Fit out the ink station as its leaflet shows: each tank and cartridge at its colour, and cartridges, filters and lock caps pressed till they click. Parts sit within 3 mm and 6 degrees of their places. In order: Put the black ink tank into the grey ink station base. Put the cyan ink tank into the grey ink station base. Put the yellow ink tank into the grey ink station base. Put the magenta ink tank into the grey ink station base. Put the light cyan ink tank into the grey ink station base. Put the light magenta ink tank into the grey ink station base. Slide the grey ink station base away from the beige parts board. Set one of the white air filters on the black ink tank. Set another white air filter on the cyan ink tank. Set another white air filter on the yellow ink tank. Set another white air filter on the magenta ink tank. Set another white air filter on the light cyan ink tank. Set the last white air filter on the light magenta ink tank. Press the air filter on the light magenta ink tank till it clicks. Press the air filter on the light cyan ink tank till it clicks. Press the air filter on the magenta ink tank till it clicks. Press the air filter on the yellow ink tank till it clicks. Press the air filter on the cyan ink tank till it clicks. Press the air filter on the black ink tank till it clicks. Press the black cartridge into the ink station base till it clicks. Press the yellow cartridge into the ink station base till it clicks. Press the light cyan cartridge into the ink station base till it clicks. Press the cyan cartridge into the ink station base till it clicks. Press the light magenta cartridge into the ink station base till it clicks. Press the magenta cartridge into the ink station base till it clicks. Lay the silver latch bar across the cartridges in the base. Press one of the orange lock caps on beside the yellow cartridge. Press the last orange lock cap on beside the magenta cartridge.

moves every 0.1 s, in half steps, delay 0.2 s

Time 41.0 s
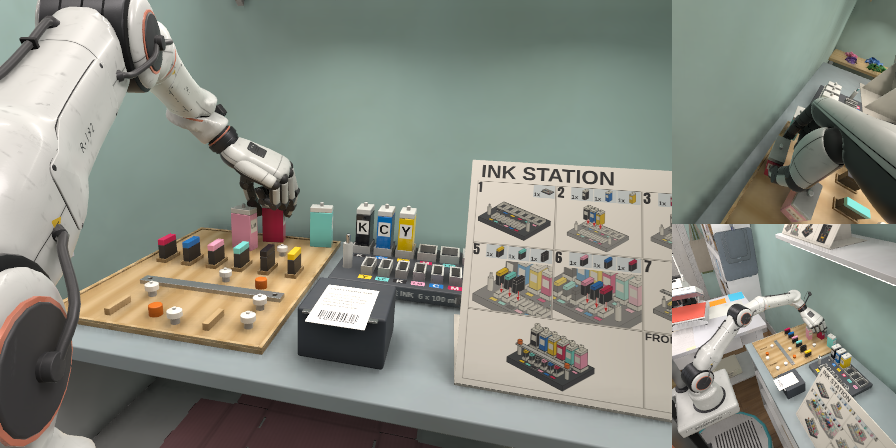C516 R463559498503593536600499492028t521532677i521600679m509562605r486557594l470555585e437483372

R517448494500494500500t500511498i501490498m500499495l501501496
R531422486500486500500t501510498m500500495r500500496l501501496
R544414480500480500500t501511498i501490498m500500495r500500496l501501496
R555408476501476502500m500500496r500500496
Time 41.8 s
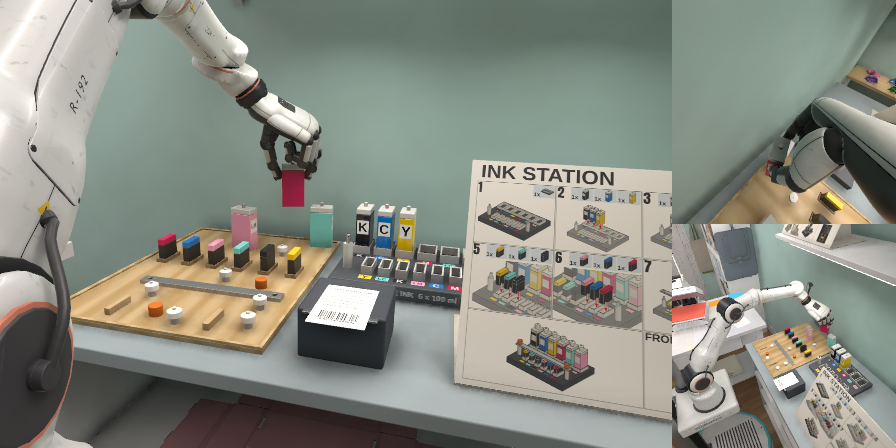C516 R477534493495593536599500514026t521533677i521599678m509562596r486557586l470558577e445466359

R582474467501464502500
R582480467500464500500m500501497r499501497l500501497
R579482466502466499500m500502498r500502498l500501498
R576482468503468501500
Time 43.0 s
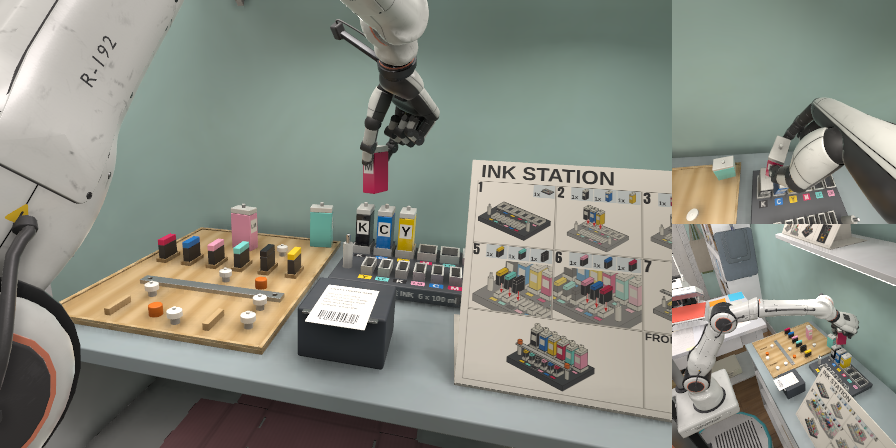C516 R524522473472593522561500579027t521533677i521599678m509564589r485561579l469559572e472458341

R577502470501464502500
R575516471501466502500
R567534473501470502500
R550560479501478502500
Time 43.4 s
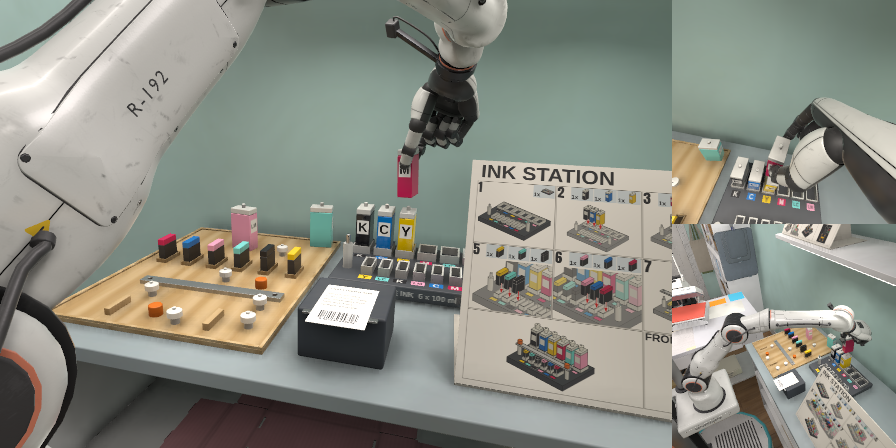C516 R538523467468594515541499591027t521533677i521599678m509564589r485561579l469559572e483465345

R531578486501486502500
R514578493501492502500
R506566495500496500500
R502546495
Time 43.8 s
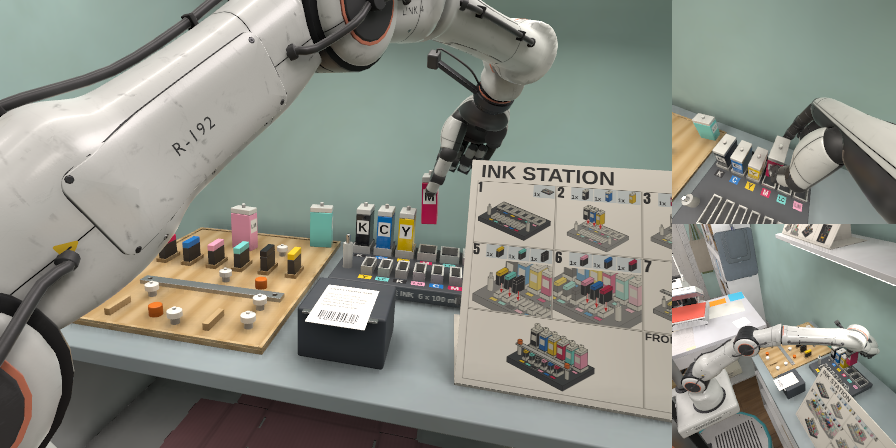C516 R548537463465593510526500597027t521533677i521599678m509564589r485561579l469559572e494477349

R500530496
R499512498
R499502498500500500500
hold
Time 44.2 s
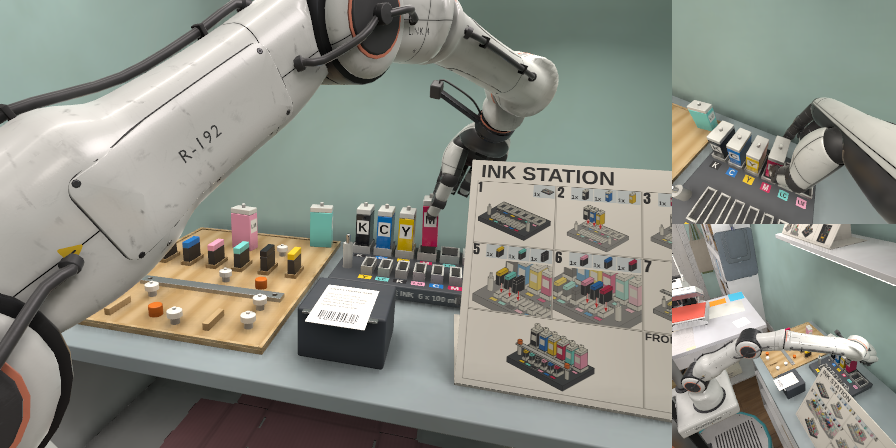C516 R549547463465593509525500597027t521533677i521599678m509564589r485561579l469559572e496480349

hold
hold
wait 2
R495496498
hold
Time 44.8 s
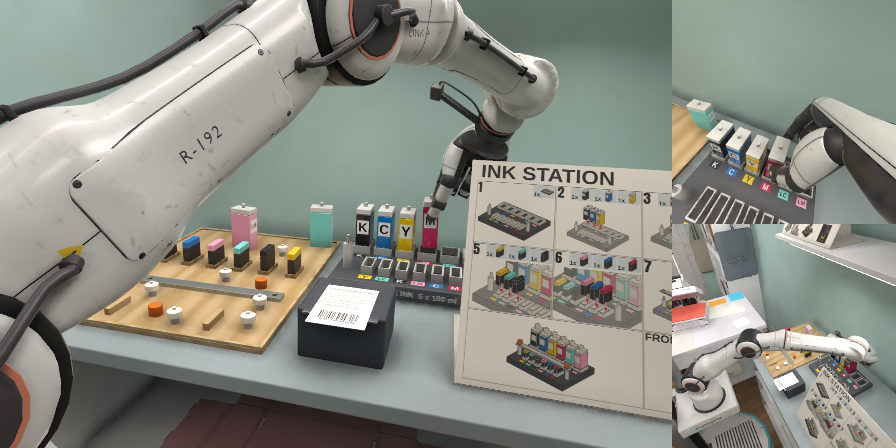C516 R549547463465593509525500597027t521533677i521599678m509564589r485561579l469559572e496480349

hold
R497498499
hold
R499498498
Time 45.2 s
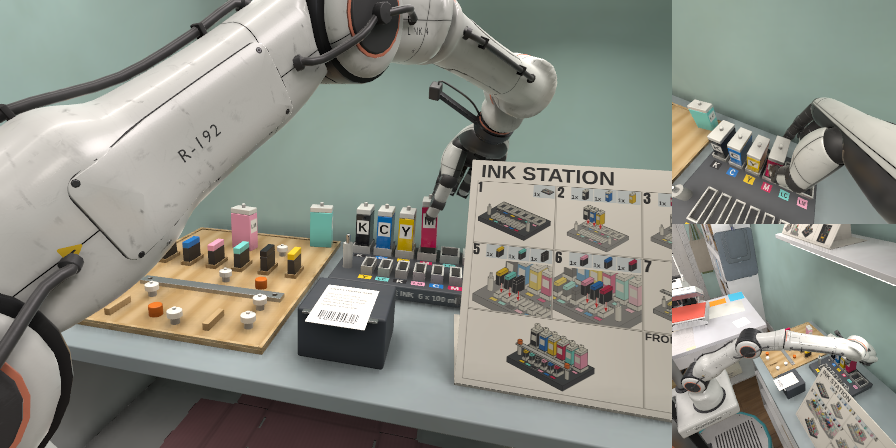C516 R548547463465593509525500597027t521533677i521599678m509564589r485561579l469559572e496480349

R504502498503502505500
R506506499503504510500
R504506498
R499504498501502502500
R497506499
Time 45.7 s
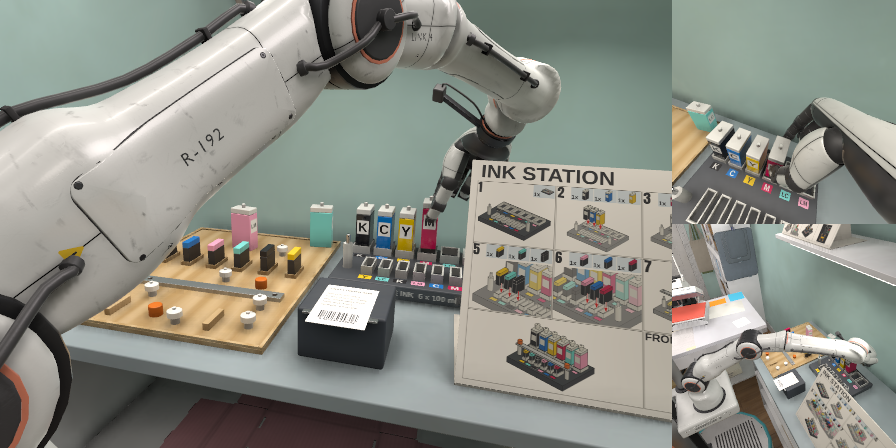C516 R549548463462592511526500596027t521533677i521599678m509564589r485561579l469559572e497481350

R497510499
R497514499
R496514497
R498514496t502511498m500500499
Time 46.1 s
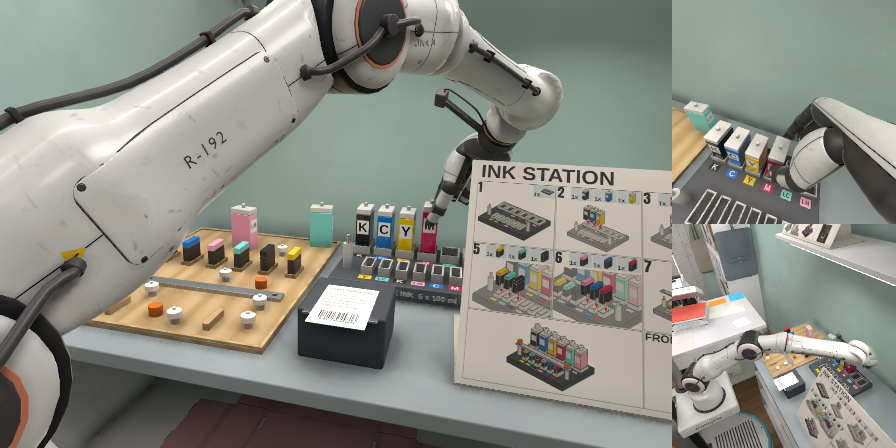C516 R549550463461591511527500596027t521533677i521599678m509564589r485561579l469559572e497482350

R499512498
hold
hold
hold
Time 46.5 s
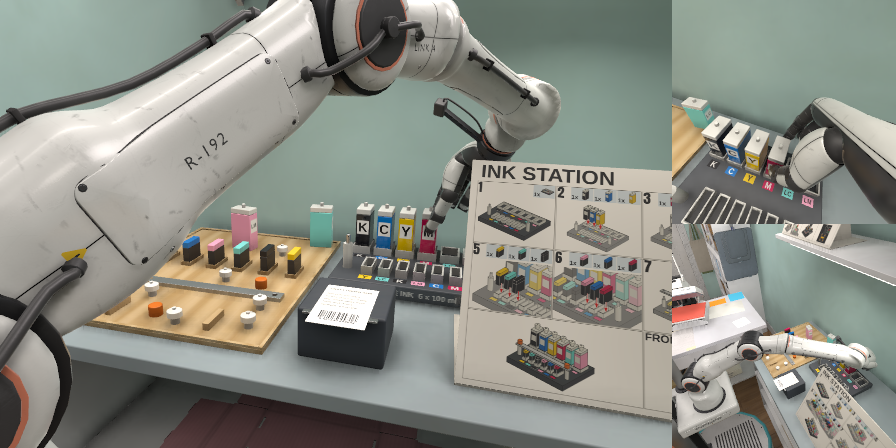C516 R549554463461591511527500596027t522533677i521599678m509564589r485561579l469559572e498482350

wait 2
Rt501505499i501495499
Rt499500500i500499500
Rt500499500i500501500
R497492499t500499500i500502500
R493468499500502500500t500498500i500503500
R487444502500506500500t500498500i500503500
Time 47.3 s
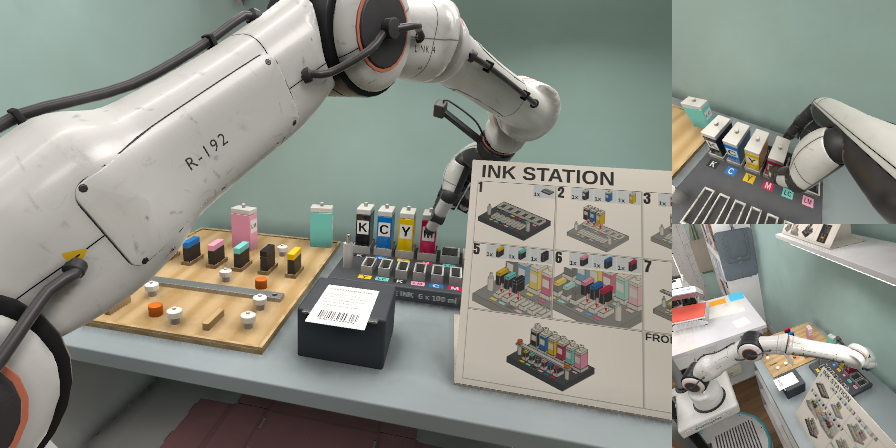C516 R549553463461591511527500596030t521531677i521601678m509564589r485561579l469559572e498482350

R475436508501516497500t500492500i500508500m500499506r500498505l501498504
R460446514498526496500t500492500i500508500m500499508l500498504
R446462518498532496500m499501510r500498510l501497508
R442476523498536496500i500503500m499500509r500499507l500499505
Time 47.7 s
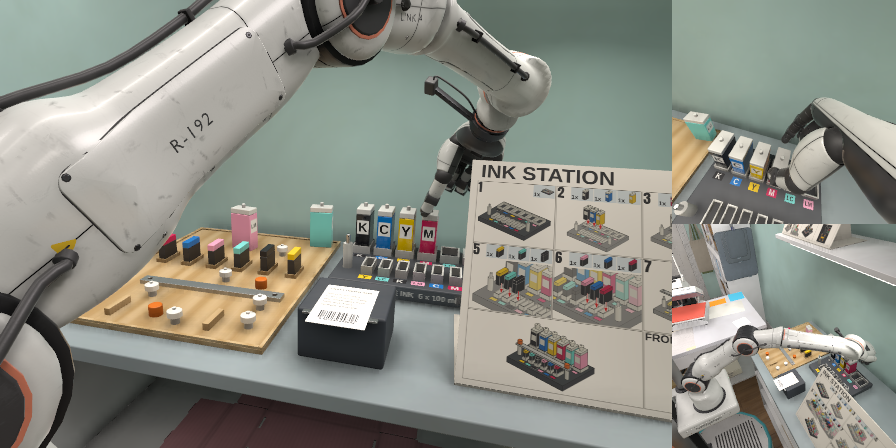C516 R546543465463592515535499594037t521526677i521607678m509563592r485559582l469558574e494476348

R442488523498536496500m500499508r500500505l501500505
R444490522497536495500r500500503l501500502
R447492520497534495500m500499503r500500503l501500502
R449492519498530496500l500500502
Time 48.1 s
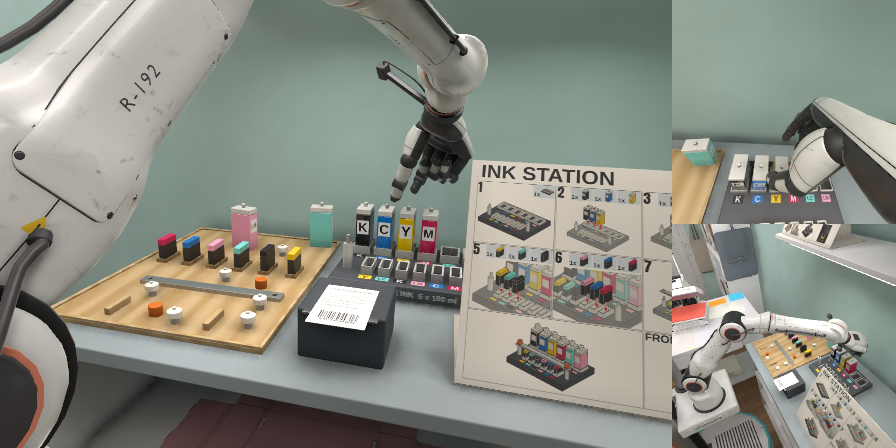C516 R533539471470593523562500579044t521522677i521611678m509562604r486558590l469557581e477462344

R454496516498528496500r500499502l500500502
R457496517498526496500
R457498517496526497500r500499501l501499501
R455504518496528497500l501499501
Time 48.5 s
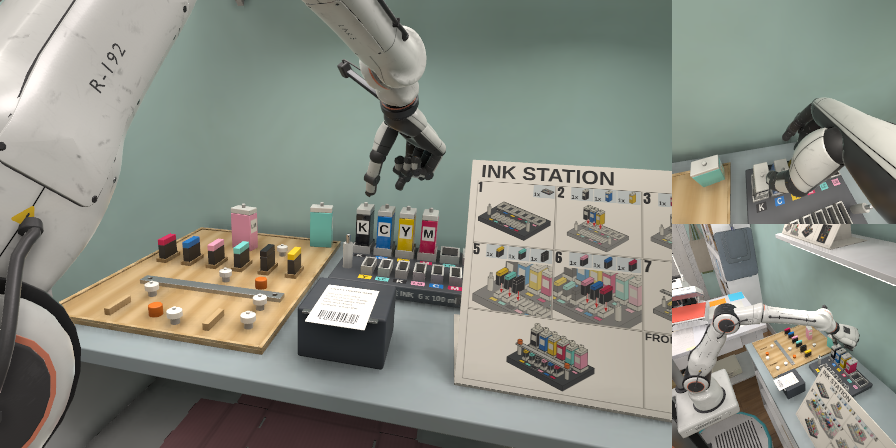C516 R524538475478593529578499563043t521522677i521611678m509561605r486557593l469556584e469458343

R452508520496530497500
R450510521496532497500
R448512522496534497500
R443514525496536497500
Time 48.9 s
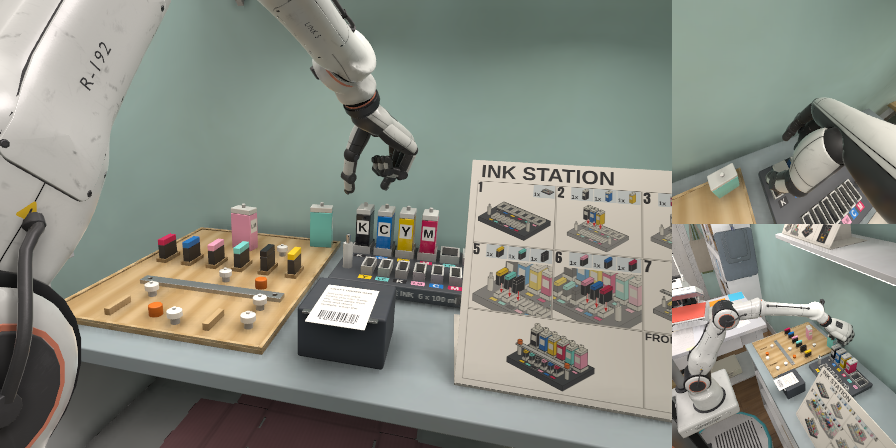C516 R515539480484594531588500547043t521522677i521611678m509561605r486557594l470555585e464458345

R441512525495538498500
R443512525495538498500
R444514526495536498500
R446514525495534498500
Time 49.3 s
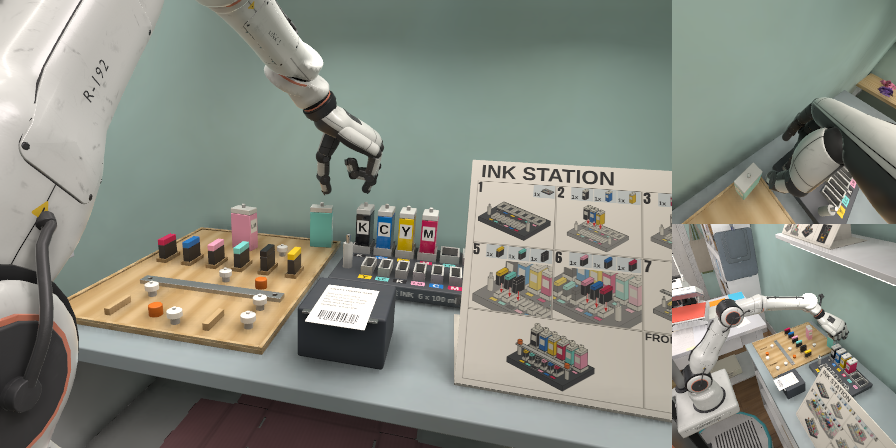C516 R502542486495595532599500517044t521522677i521611678m509561605r486557594l470555585e455464355

R455512521496530500500
R461512515496524500500
R475514508497516499500
R488514504498508501500
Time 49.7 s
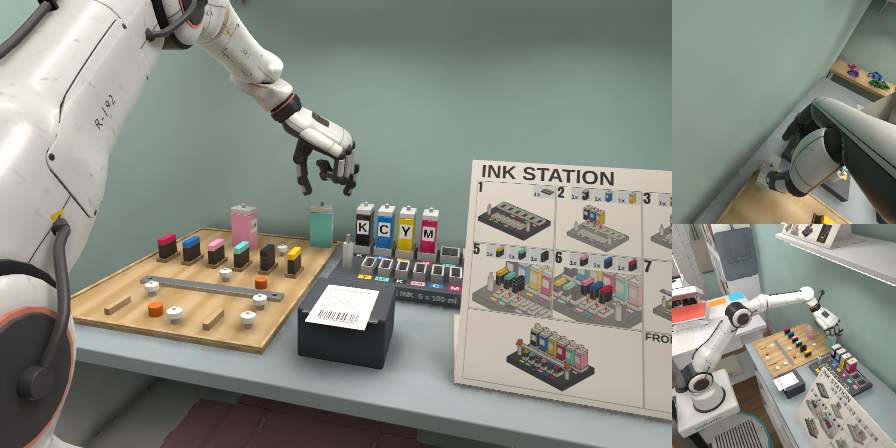C516 R494544490502595530600500496044t521522677i521611678m509561605r486557594l470555585e451472364

R497510499
R499502498
R501500497500500500500
R501498497
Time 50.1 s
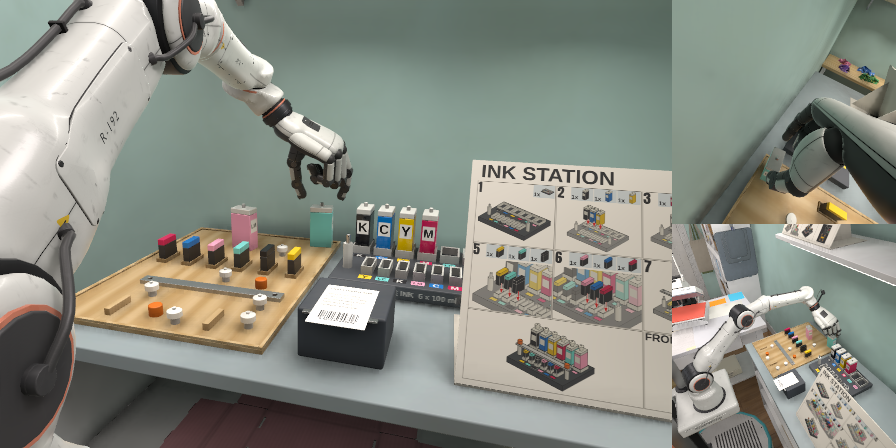C516 R491547492503596529600500490044t521522677i521611678m509561605r486557594l470555585e449478369

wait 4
R503498496
hold
hold
hold
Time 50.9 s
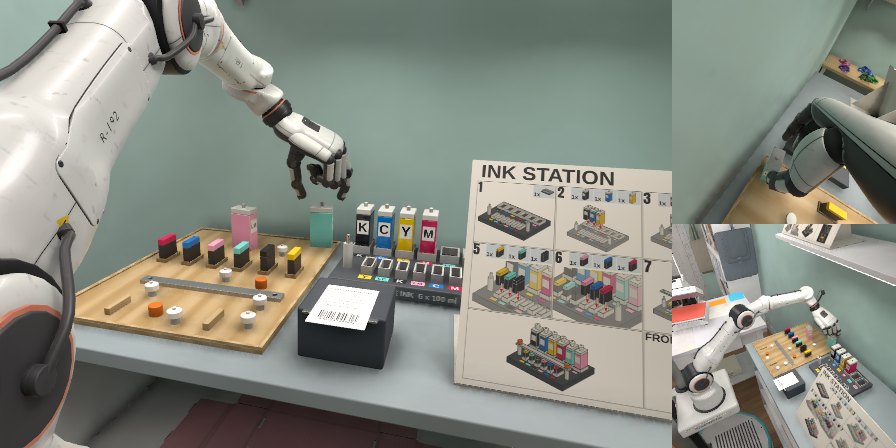C516 R491547491503596529600499490044t521522677i521611678m509561605r486557594l470555585e449478369

R501512497t500506500i500495500
R502528495
R502538495t500506500i500495500
R500538496t500505500i500495500
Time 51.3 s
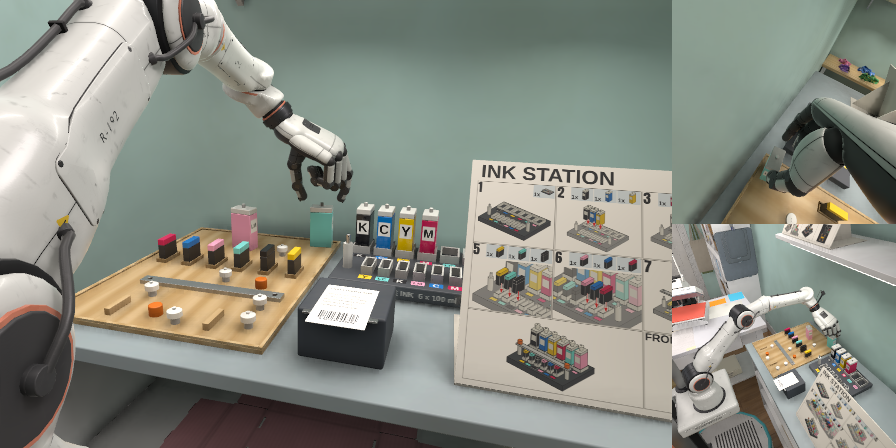C516 R491550491503596528600499490038t521526677i521608678m509561605r486557594l470555585e449478369

R501536497t500504500i500494500
R501530497t500504500i500494500
R501518497t500505500i500494500
R501510497i500494500
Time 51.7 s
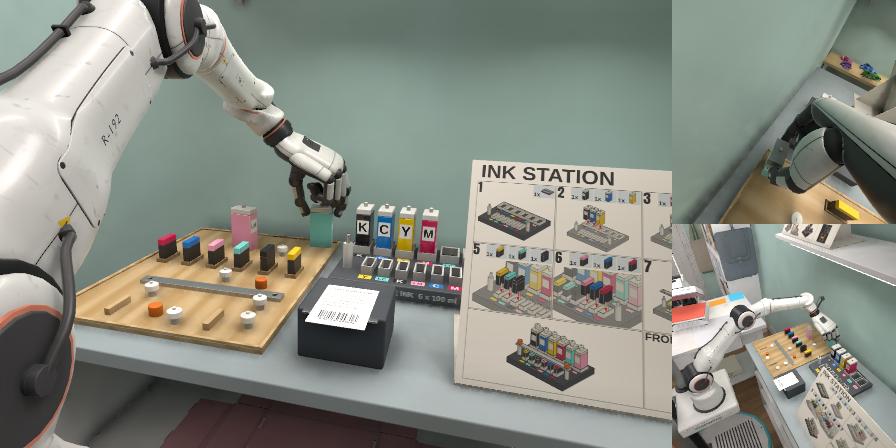C516 R491558491503596529600499490030t521531677i522602678m509561605r486557594l470555585e449479370

Rt500501500i500498500
R501498497498500501500t500504499i500495499m500500499r500500499l500500499
R506476495498498501500t500508498i500492498m500500496r500500496l501500496
R514448493500492500500t501510498i501489498m500500495
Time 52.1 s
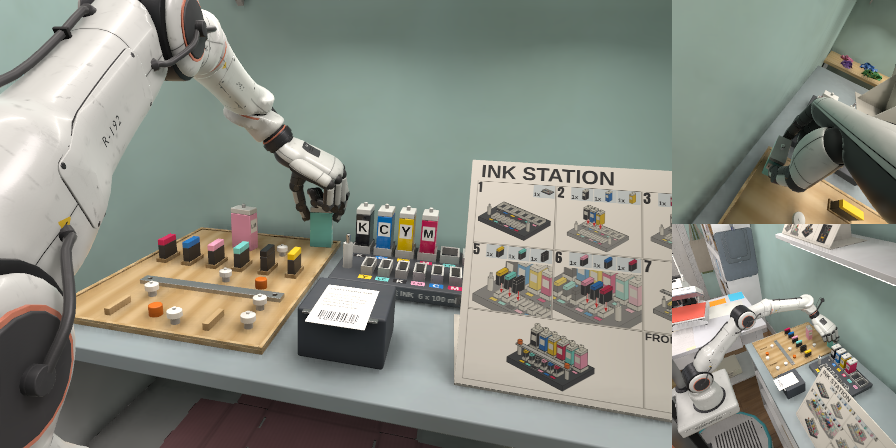C516 R491559491503596528600499490028t522532677i522600679m509561605r486557594l470555584e449480370

R531420486502482499500t501510498i501490498m500500495r500500496l501501496
R545410479501476502500t501511498i501489498m500500495r500500496l501501496
R554406475501472502500m500500496r500501496
R556406474500468500500m500500496r500501496l501501497
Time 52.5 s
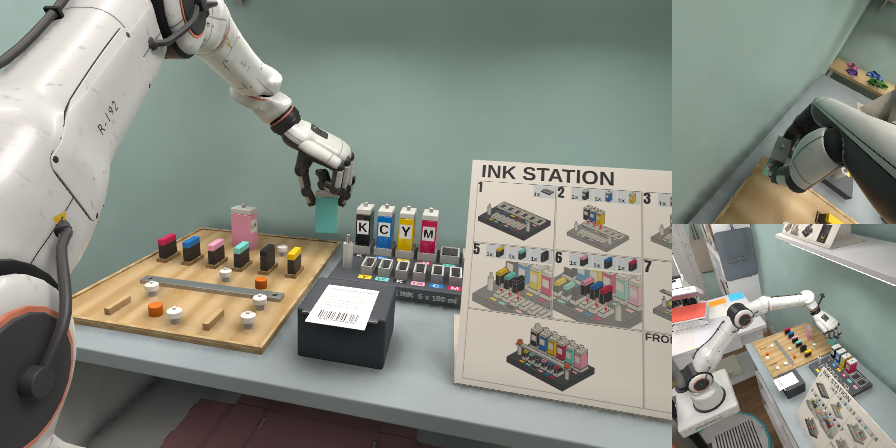C516 R497545489500596528600500502026t521533677i522599678m509562599r486557588l470556579e452471363

R560414472500466500500m500500496r500501496l500501497
R562430471501466502500m500500496r500501496l500501497
R564448472503464501500m500500496r500501496l500501497
R564466472502464499500
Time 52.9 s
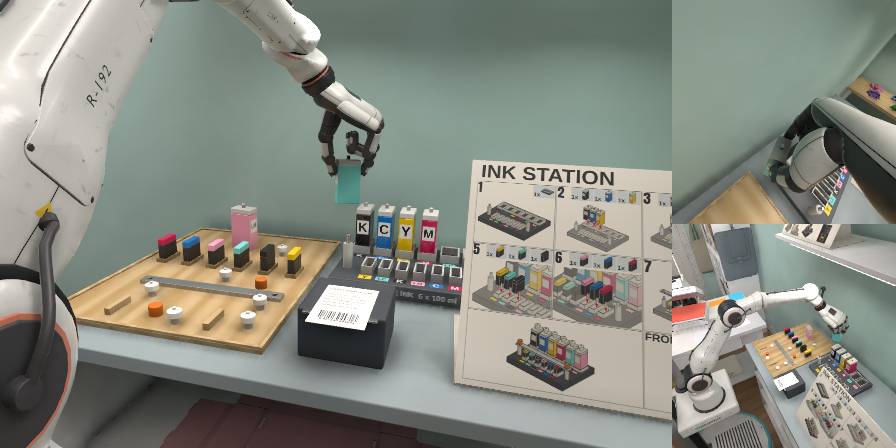C516 R509528483492596527596500527026t521533677i521599678m509562593r486558583l470558575e458461352

R565480469500464500500m500501497r499502498l500501498
R565488469501464502500
R563492470503464501500m500502499r499502498l500501499
R562494473503466501500
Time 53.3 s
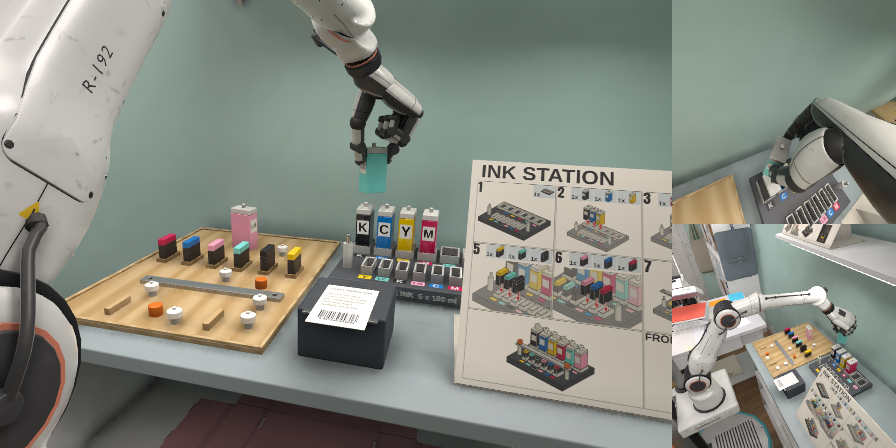C516 R522523477485596523585500553027t521533676i521599678m509562590r486559581l469559573e466458345

R561496474503468501500
R558498473503466501500
R560498472501466502500
R561498474501466502500
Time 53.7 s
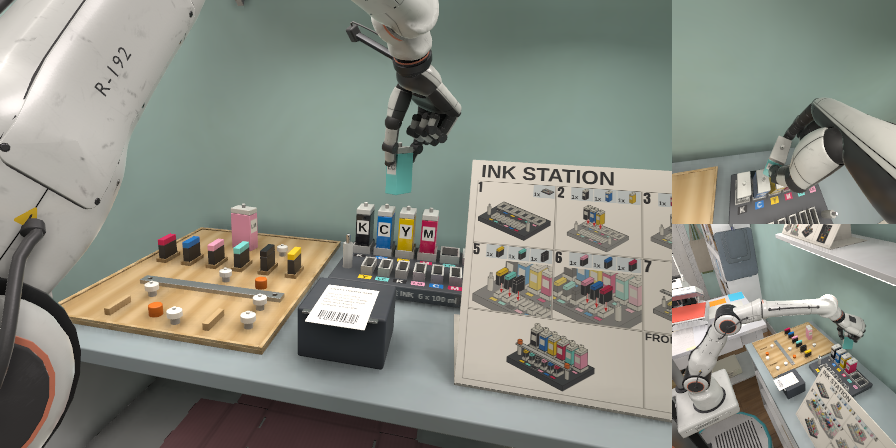C516 R535522471480596519568499573027t521533676i521599678m509564589r485560580l469560572e474460343

R561500474501464502500
R562504471501464502500
R560516472501466502500
R554532475501468502500
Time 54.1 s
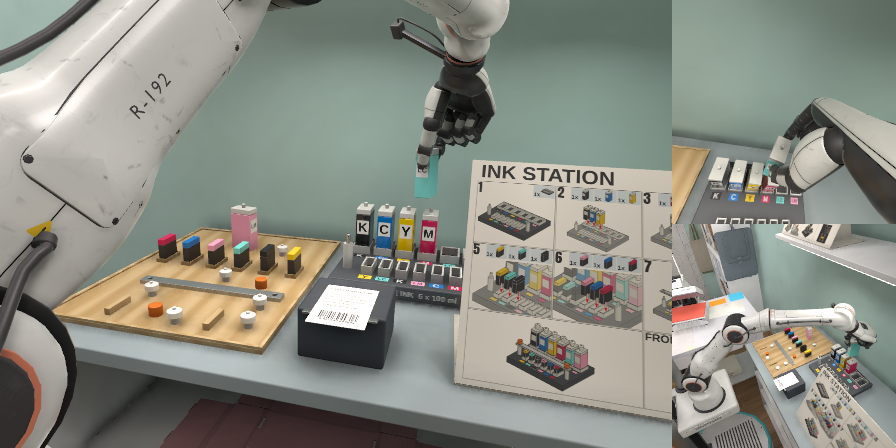C516 R548523465476596513546500589027t521533676i521599678m509564589r485560580l469560572e487469346

R542560481501474502500
R529580486502482504500
R515580490499490503500
R508566494500496500500
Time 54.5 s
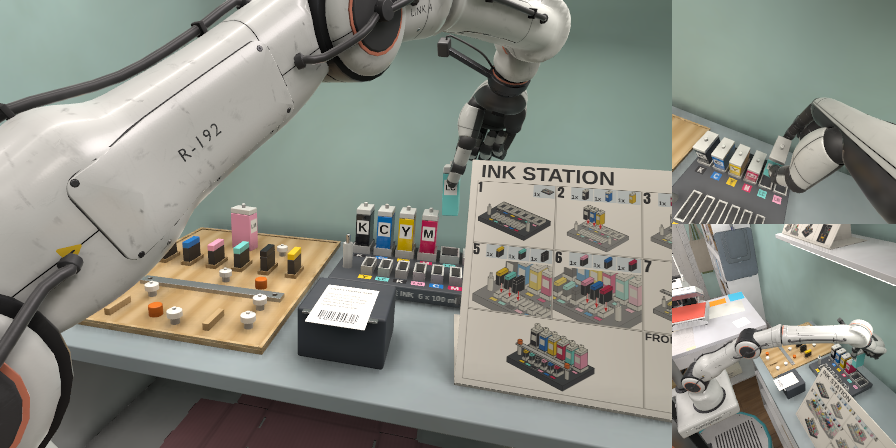C516 R558535461473596508527499596027t521533676i521599678m509564589r485560580l469560572e498482349

R503548496500498500500
R501530497
R499512498
hold
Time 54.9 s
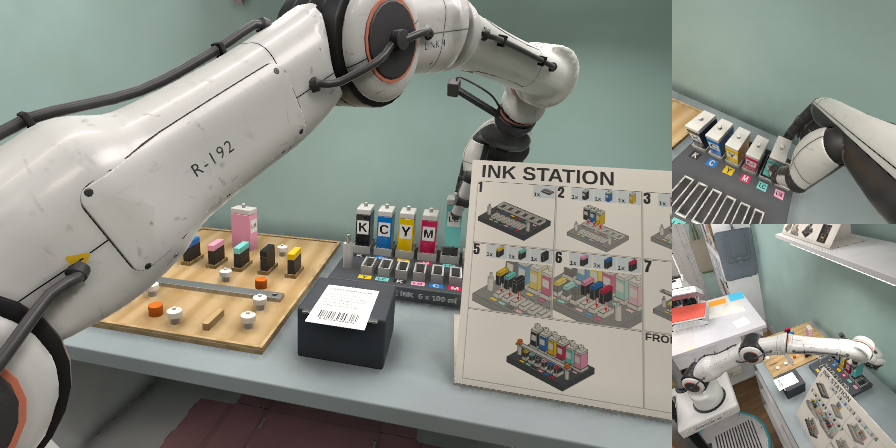C516 R559546460472596507525500597027t521533676i521599678m509564589r485560580l469560572e500484350

hold
Rt500511498r500501499
hold
hold
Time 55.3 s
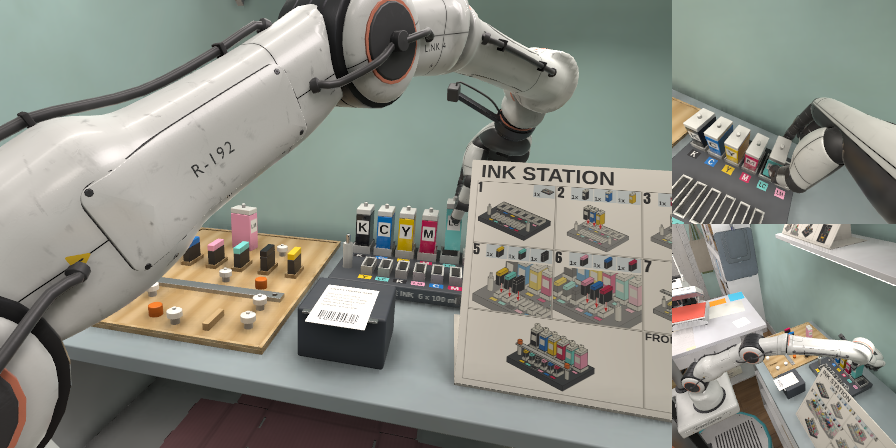C516 R560547460472596507525500597027t521533676i521599678m509564589r485560579l469560572e500484350

hold
hold
R495496498
hold
hold
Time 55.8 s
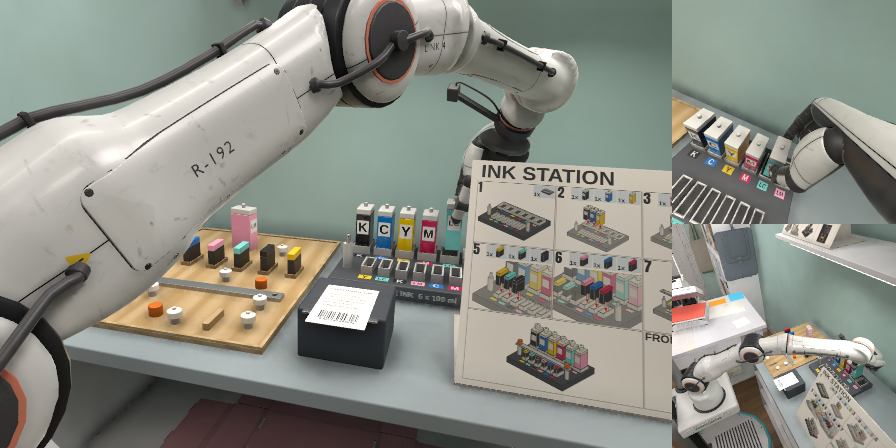C516 R559547460472596507525500597027t521533676i521599678m509564589r486561579l469560572e499484350

hold
R500502500503502505500
R502506499506502508500
R502508499
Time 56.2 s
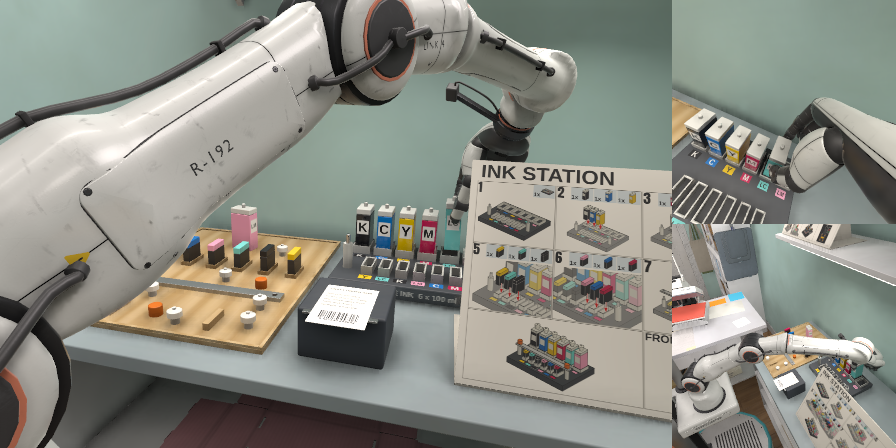C516 R559547460471595508526500597027t521533676i521599678m509564589r486561579l469560572e500484350

R499504498501502502500
R497506499
R497510499
R497514499
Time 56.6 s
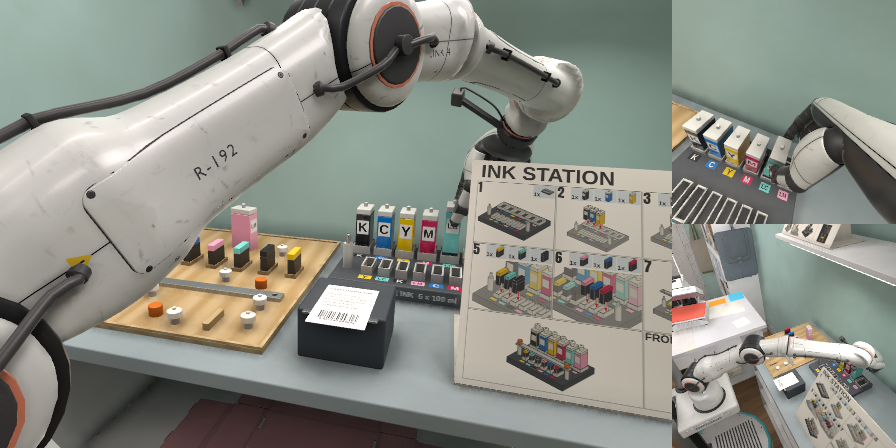C516 R559549461469594510527499596027t521533676i521599678m509564589r486561579l469560572e501485350

R496514497
R498514496
R499510498
R499506498
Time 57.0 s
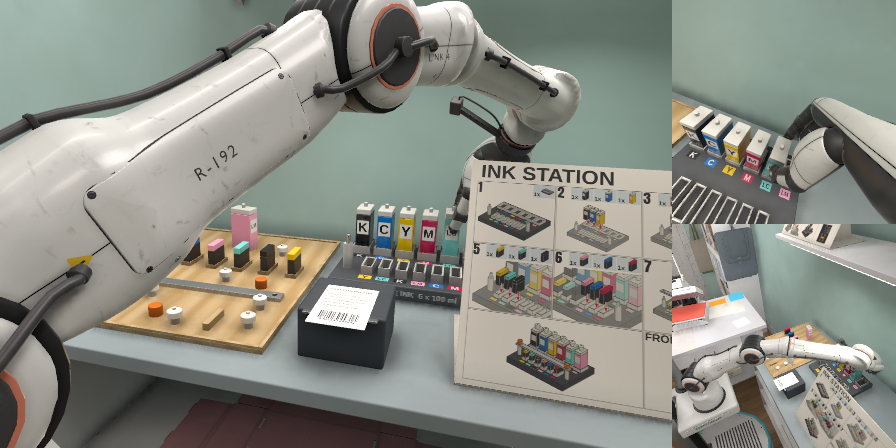C516 R559553460469594510527499596027t521533676i521599678m509564589r486561579l469560572e501486350

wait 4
Rt500505499i501494499
R497496499t500499500i500499500
Ri500501500
R496492497t500499500i500502500
R493470499500498500500t500499500i500503500
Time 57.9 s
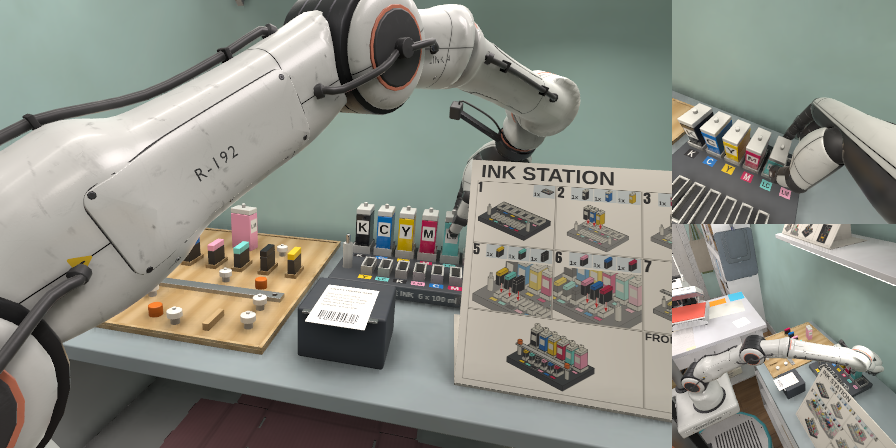C516 R559554461469594510527499596029t520531677i521599678m509564589r486561579l469560572e501486350

R487448502501496497500t500497500i500503500
R471442506500490496500t500492500i500508500m500499506r500498505l501498504
R453450508497482495500t501491500i500509500m500498510l500498504
R431470515497476490500t501494500m500498511r500498510l501497508
